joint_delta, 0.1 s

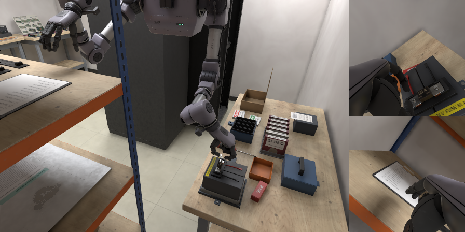R joints 38 23 123 -155 106 -170, 536 -224 543, 26 -1 -97, 97 5 26, 96, tips 15 -12 123, 26 105 124, 5 106 125, -16 106 122, -40 102 103. L joints 7 2 81 -35 -90 93, 432 394 134, 0 0 -100, 4 -100 0, 8, tips 16 -29 108, 22 -61 110, 5 -44 75, -11 -40 66, -27 -38 60. Torso joints 749. Base. Camera 1144 476 755, -79 -33 -52, -39 92 0

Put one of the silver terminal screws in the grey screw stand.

L500500500500500500494t500498500i500499500m500500499r500501500l500501500 B500500500
